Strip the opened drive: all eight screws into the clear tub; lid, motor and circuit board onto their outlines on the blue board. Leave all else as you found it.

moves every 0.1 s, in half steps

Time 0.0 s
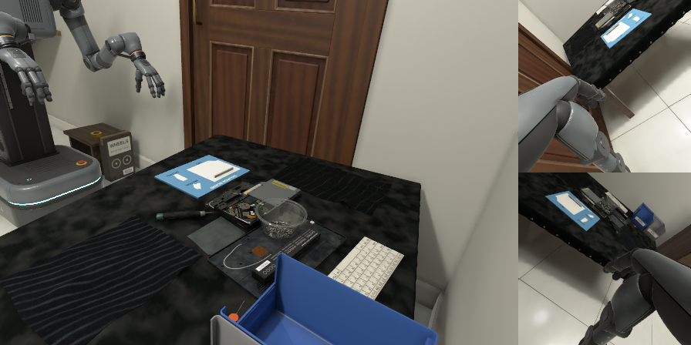C526 R335564489499600500584501446096t517487622i529606624m506607625r482607621e241560524 L388578589501600499416501555096t517513622i529394623m506393625r482393621e304559658

hold
R500494500 L500494500
R500480500e500482500 L500480500e500482500
R500464500e500464500 L500464500e500464500
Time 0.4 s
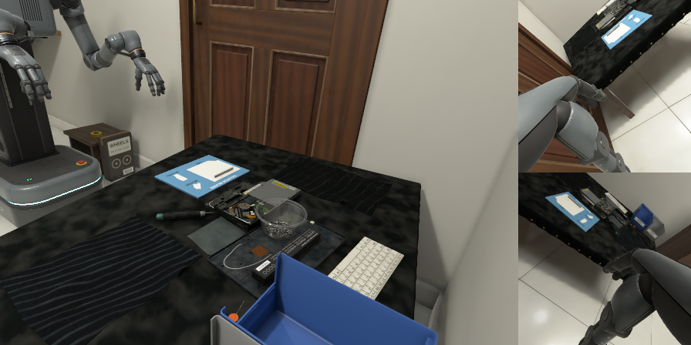C526 R335562489499600500584501446096t517487622i529606624m506607625r482607621e241559524 L388576589500600499416501555096t517513622i529394623m506393625r482393621e304558658

R500452500e501456499 L500452500e501456499
R500450500e504456499 L500450500e503458500
R500454500e503458500 L500454500e503458500
R500458500e500460500 L500460500e500460500
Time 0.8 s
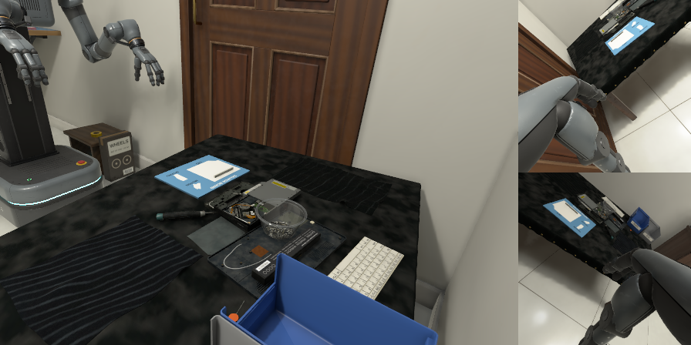C526 R335550489499600500584501446096t517487622i529606624m506607625r482607621e242549524 L388564589501600499416501555096t517513622i529394623m506393625r482393621e305549658

R499464501e497460500 L500464500e497460500
R500476500e492464503 L500476500e494462500
hold
hold
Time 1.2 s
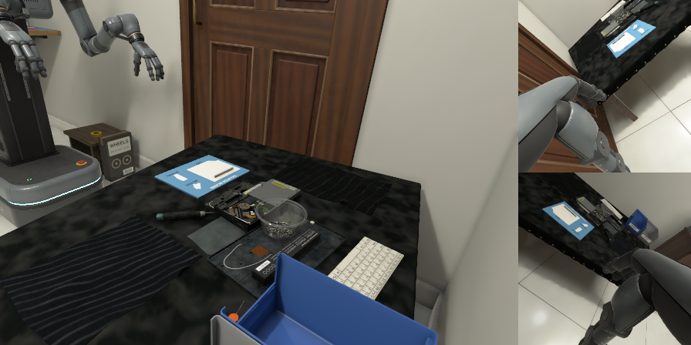C526 R335546489499600500584501446096t517487622i529606623m506607625r482607621e241542524 L388561589500600499416501555096t517513622i529394623m506393625r482393621e304541658

L500500500
hold
hold
hold
Lr500505501
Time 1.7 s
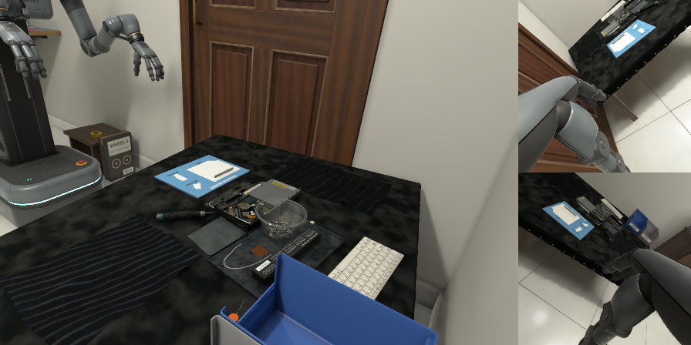C526 R335546489499600500584501446096t517487622i529606623m506607625r482607621e241542524 L388560589501600499416501555096t517513622i529394623m506393625r482393621e304542658

Lr502527499
Lr505559478
Lr504558453
Lr502534450
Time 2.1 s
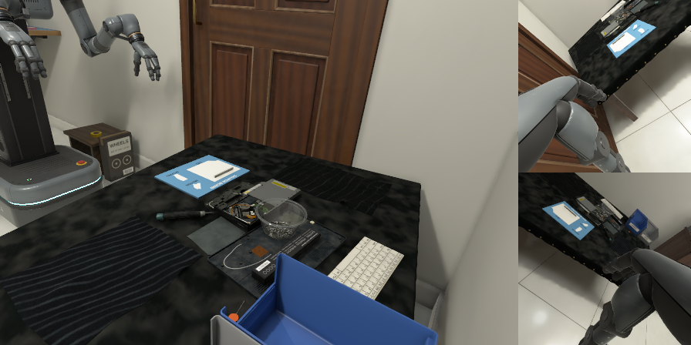C526 R335546489499600500584501446096t517487622i529606623m506607625r482607621e241542524 L388560589501600499416501555096t517513622i529394623m506393625r487458587e304542658

hold
hold
Lr500500496
R499500501500498500500t500504501i500496501m500496500r500496500 L494498503500502500500t500496501i500504501m500504500
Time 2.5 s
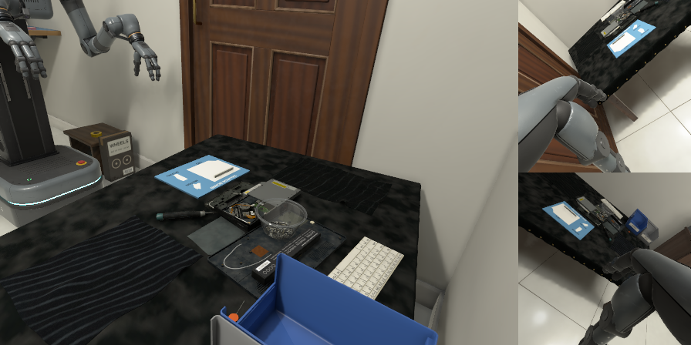C526 R335546489499600500584501446096t517487622i529606624m506607625r482607621e241542524 L388560589501600499416501555096t517513622i529394624m506393625r487460567e304542658

R499502507500494500500t500509502i499491501m500490500r501490500 L480496514500506500500t500490502i499509501m500510500
R497508511500486500500t500510501i499489501m500488500r501488500 L461494529500510500500t500490501i499511501m500512500
R496512518500476500500t500512500i499488500m500488500r501489500 L438490543501518501500t500489501i499512500m500512500
R496516524500468500500t500511500i499488500m500488500r501488500 L430486549501522501500t500488500i499511500m500512500
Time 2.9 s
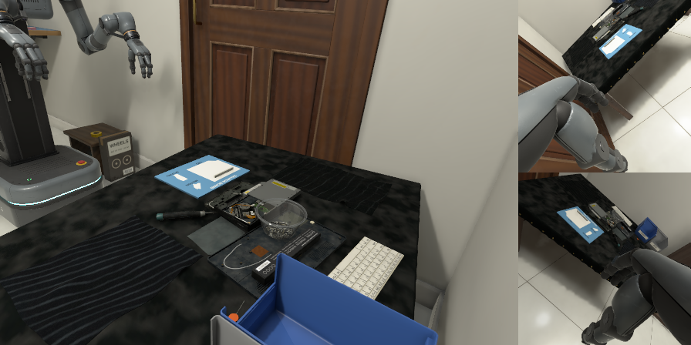C526 R335548492499600500589501455079t517499624i528593625m506594625r483594621e239542524 L380559595501600500421501561079t517501624i528407625m506406625r487460567e297540665

R496518527500464500500t500512500i499489500m500488500r501488500 L442490539501518501500t500489500i499511500m500512500
R496520527500464500500t500514500i499488500m500488500r501488500 L465494524501510501500t500489500i499512500m500512500
R497520528501464499500t500512500i499488500m500488500r501488500 L485498510t500489500i499511500m500511500
R497520528501464499500t500511500i499488500m500488500r501488500 Lt500491500i500505500m500505500
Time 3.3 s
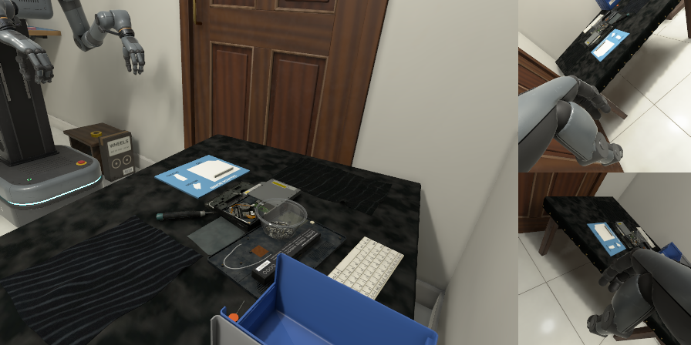C526 R334553499499600500599501485044t517516624i526576625m506577625r485577621e234542522 L371557601500600500427500568047t517486624i526423625m506422625r487460567e289537672

R496520527500464500500t500509500i500495500m500495500r500495500 Lt500498500i500503500m500504500
R496518527500464500500t500502500i500496500m500495500r500495500 Lt500498500
R496518527500464500500t500502500 Lt500496499i500504499m500503499
R496520530500464500500i500497500m500499500 Lt500499500i500501500m500501500
